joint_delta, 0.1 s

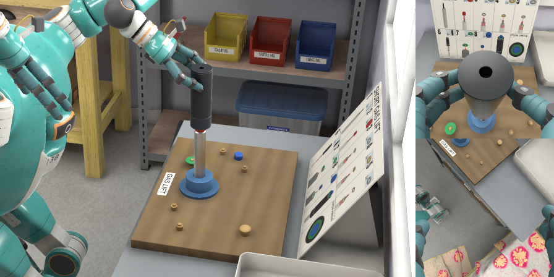R joints 107 131 -22 113 -37 105 -101, 272 -343 440, 37 24 -90, 75 -65 13, 126, tips 0 -75 146, 12 74 147, -12 74 147. L joints 144 50 -77 122 -108 97 12, 497 11 328, 78 1 -63, 0 -100 -1, 42, tips 0 30 145, 12 -29 146, -12 -30 146. Torso joints 371. Base. Camera 760 -1385 1040, -14 84 -52, 98 18 2

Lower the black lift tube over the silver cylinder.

R500500499500500500500500 L485496492512485497514485t500475491i500520494m500522494 B500500500
